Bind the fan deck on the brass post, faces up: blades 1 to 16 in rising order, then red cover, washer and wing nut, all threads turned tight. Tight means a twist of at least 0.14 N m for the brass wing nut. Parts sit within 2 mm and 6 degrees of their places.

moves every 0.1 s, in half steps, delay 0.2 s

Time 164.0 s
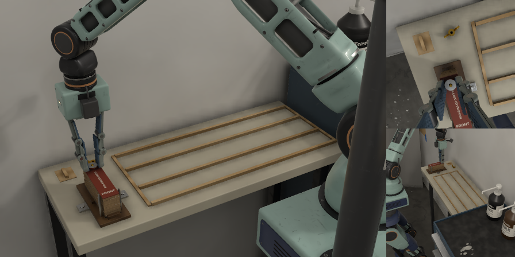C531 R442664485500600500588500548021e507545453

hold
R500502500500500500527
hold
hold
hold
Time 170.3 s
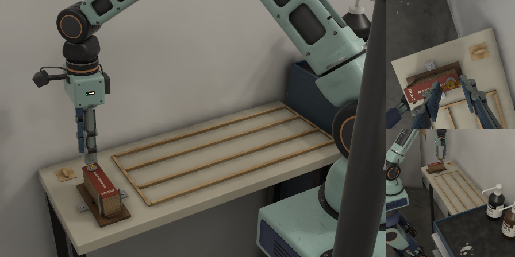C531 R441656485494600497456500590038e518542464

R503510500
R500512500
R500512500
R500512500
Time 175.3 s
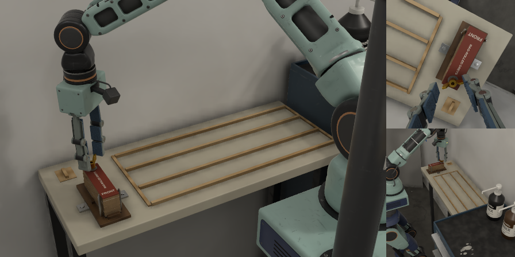C531 R441660486500600500468500405049e522554481

R498500493498498499500
R498500493500498500500
hold
hold
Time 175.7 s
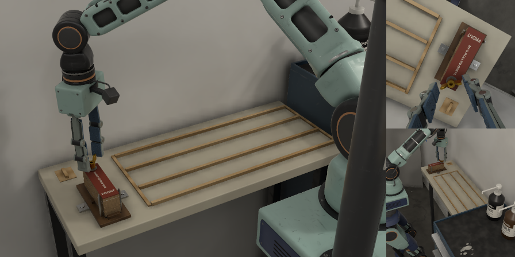C531 R441660485500600500469500405049e521554480

hold
R500500500500500500480
hold
hold
hold
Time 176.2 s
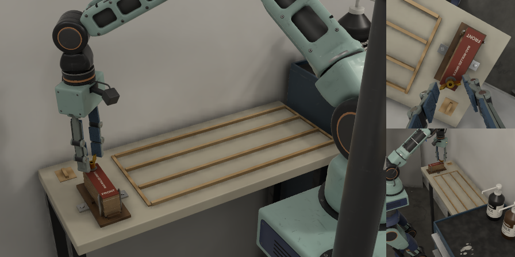C531 R441660484500600500469500405042e521554480

hold
hold
R500500500500518500500
R500502500500552500500
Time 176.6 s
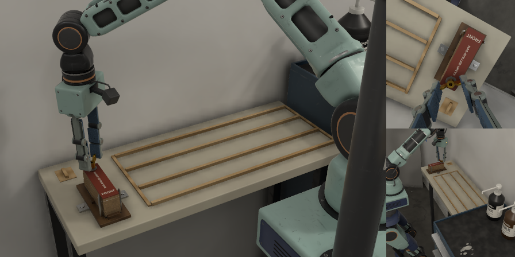C531 R441660484500600500469500405038e521554480

R500502500500582500500
R500502500502602501500
R498502499502612501500
R498502499502616501500
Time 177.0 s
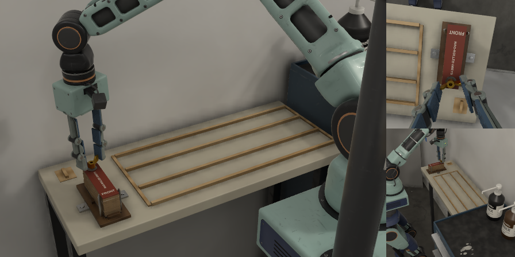C531 R441660485500600500423500436038e520551476

R498502499500616500500
R498502499502616501500
R500502497502616501500
R500502497502616501500
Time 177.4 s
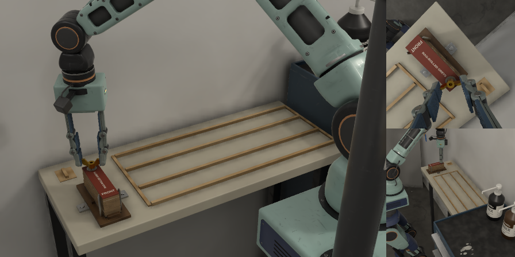C531 R441660485500600500401500517038e516548470

R500502497502614501500
R500502497502616501500
R500502497502614501500
R500502497500614500500
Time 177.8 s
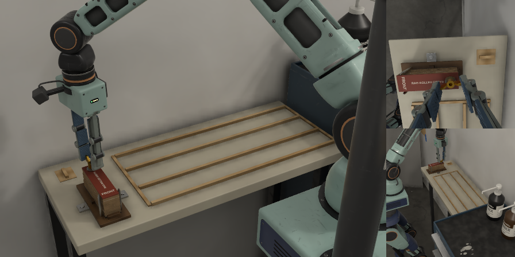C531 R441660485500600500451500587038e513545463

R500502497500616500500
R500502497502616501500
R500502497502618501500
R500502497500616500500
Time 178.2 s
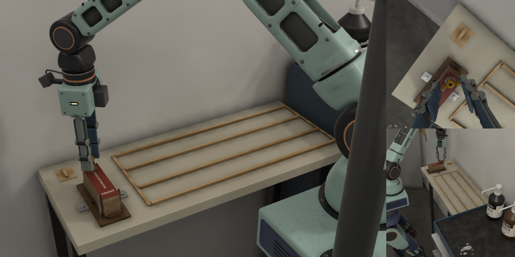C531 R441660485500600500534500594038e510544456

R500502497500614500500
R500502497500616500500
R500502497500616500500
R500502494500616500500
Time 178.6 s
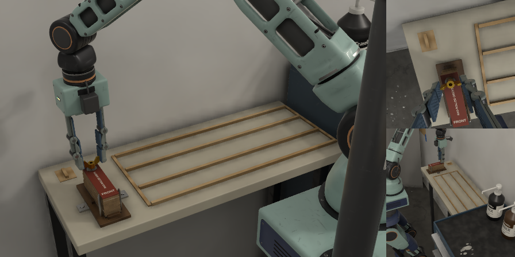C531 R441660485500600500597500523038e507544450

R500502494500614500500
R500502494500614500500
R500504494500616500500
R500504494500614500500
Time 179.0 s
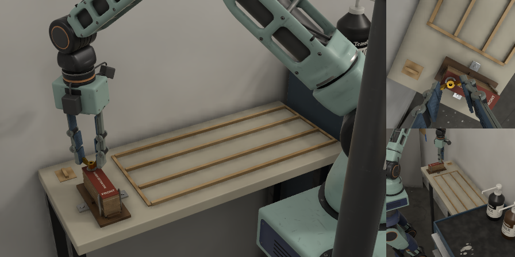C531 R441660485500600500586500449038e504544443

R501504496500614500500
R501504496500616500500
R501504496500608500500
R501504493498594499500
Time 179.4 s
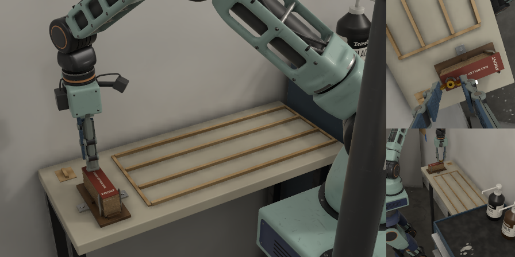C531 R441660485499600500506500400038e500546437

R501504493498566499500
R501504493498530499500
hold
hold
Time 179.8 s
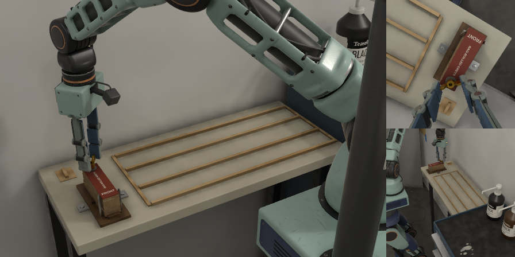C531 R441660485499600501467501406038e498548433

R500500500500500500500
hold
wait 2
R500500500500498500510
hold
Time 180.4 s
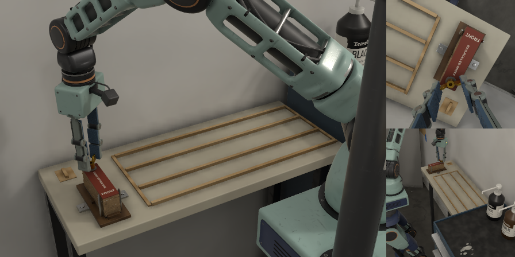C531 R441660485500600501467501406038e498548433

R500500500500500500500
hold
R500500500500498500500
R500500497498468499500
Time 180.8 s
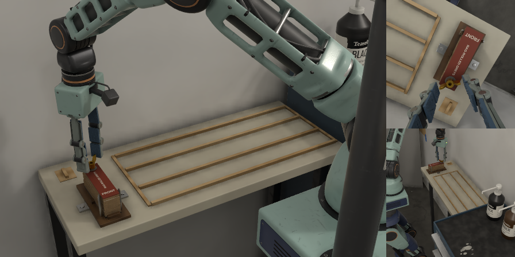C531 R441660485500600501467501406048e498548433

R501502496498430499500
R501502498498404499500
R501500498498392499500
R502500501498386499500
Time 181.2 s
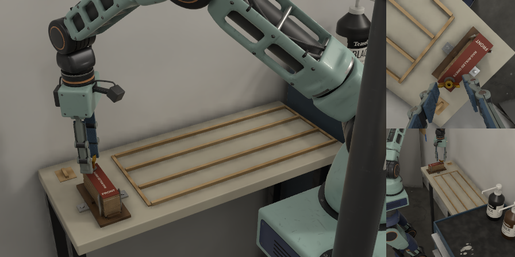C531 R441661484500600500511500401048e500546436

R502500501499388502500
R499500502499386502500
R500500500500386500500
R500500500498386499500
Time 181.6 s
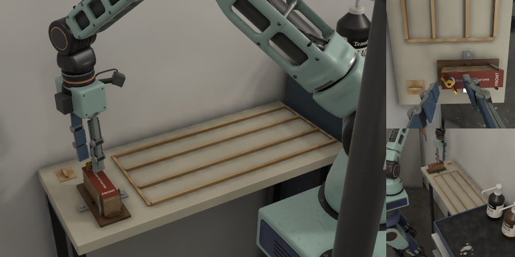C531 R441661485500600500582500443048e503544443

R502498501498386499500
R500498503500386500500
R500500500500386500500
R500500500498386499500
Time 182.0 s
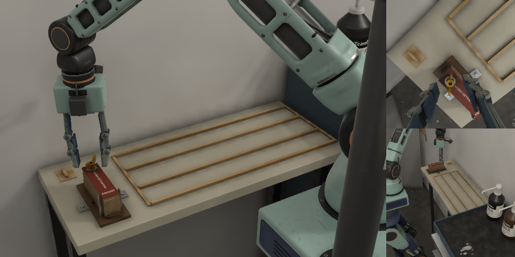C531 R441660485500600500593500536048e507543449

R500500500498388499500
R500500500498386499500
R500500500500386500500
R500500503500388500500
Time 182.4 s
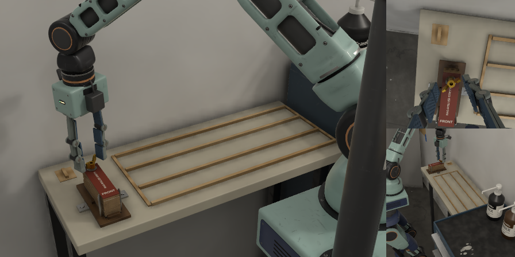C531 R441660484500600500543500590048e510544456

R502500501498386499500
R500502500498388499500
R500502500498388499500
R500500500498388499500
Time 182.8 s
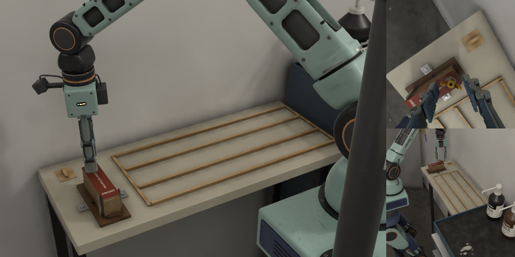C531 R441660485500600500460500592048e513545462

R499500502498386499500
R500500500500386500500
R500500500500386500500
R500500500498388499500
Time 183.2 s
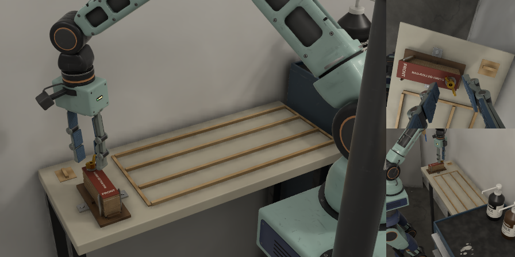C531 R441660485500600500405500530048e516547469

R500500500498386499500
R502502501498386499500
R502500501500386500500
R500500500498394499500
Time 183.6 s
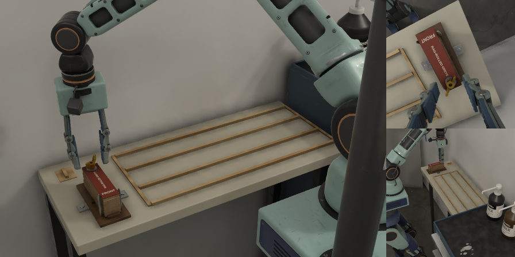C531 R441660484500600500415500448048e519551475

R500500500498406499500
R500500500500438500500
R500500500500476500500
R498500499
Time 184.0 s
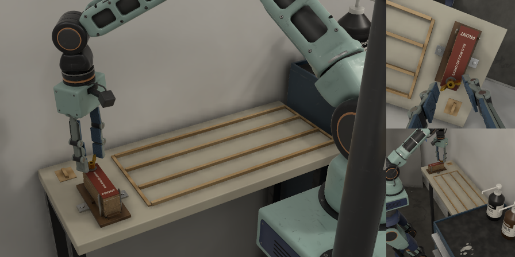C531 R441660485500600500467500406048e521554480

R500502500500500500500
R500500500
R500500500500500500480
hold
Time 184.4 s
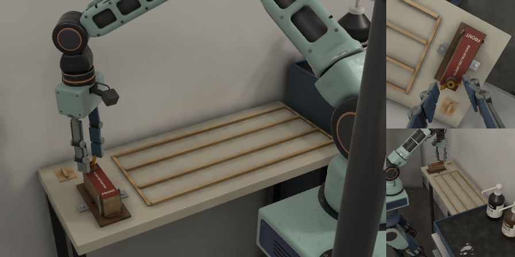C531 R441660485500600500468500405048e521554480

R500500500
hold
R500500500500502500500
R500500500500528500500
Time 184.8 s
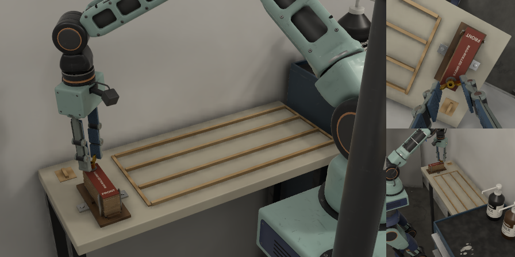C531 R441660485500600500467500405038e521554480

R500502500500562500500
R500502500502590501500
R500502500502608501500
R500502500502614501500
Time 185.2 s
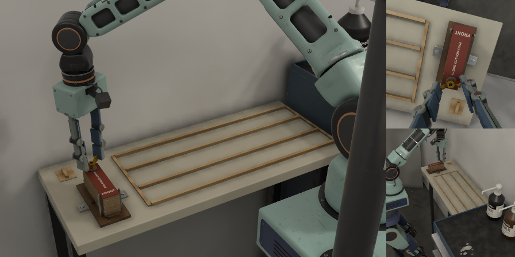C531 R441660485500600500432500427038e520552477

R498502499502614501500
R500502497502614501500
R500502497502614501500
R500502497502616501500
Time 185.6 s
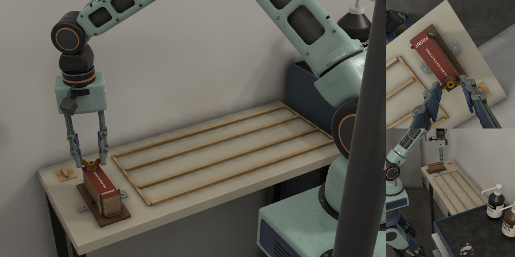C531 R441660485500600500401500514038e517548471

R500502497502614501500
R500502497502616501500
R500502497502614501500
R500502497502614501500
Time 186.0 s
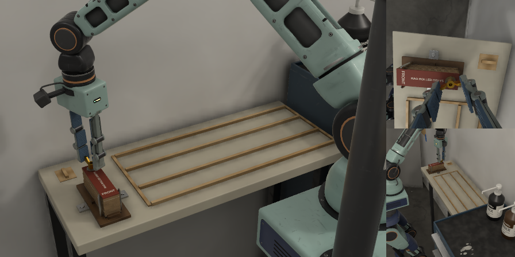C531 R441661485500600500439500579038e514546464

R500502497502614501500
R500502497502616501500
R500502497500614500500
R500502497500614500500
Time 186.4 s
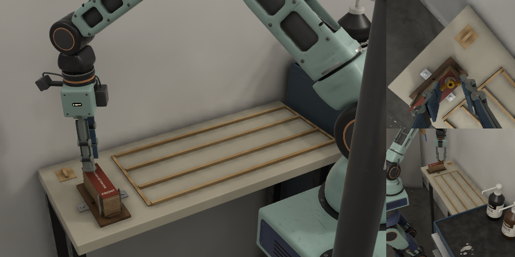C531 R441661485500600500521500598038e511544458

R500502497500614500500
R500502497500616500500
R500502497500616500500
R500502494500616500500
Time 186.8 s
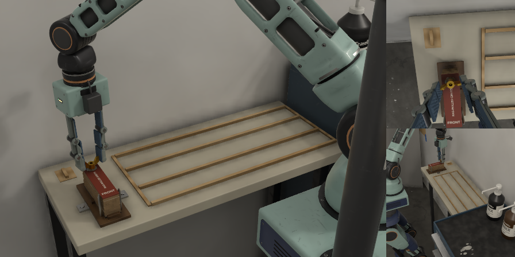C531 R441661485500600500593500537038e507544451

R500502494501614498500
R500502494500614500500
R501502496500614500500
R501502496500616500500
